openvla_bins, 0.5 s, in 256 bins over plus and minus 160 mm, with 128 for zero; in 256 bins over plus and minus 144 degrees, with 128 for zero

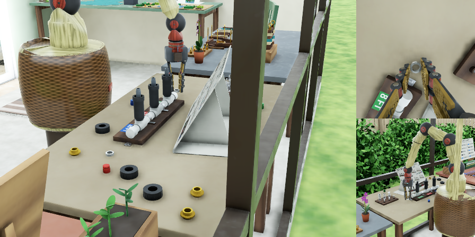R -7 -137 1856, 1 92 38, 98 -9 18, 24. Base. Camera 633, -1 -92 -38

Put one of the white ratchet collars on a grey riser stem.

107 63 75 128 111 120 27 128 128 128
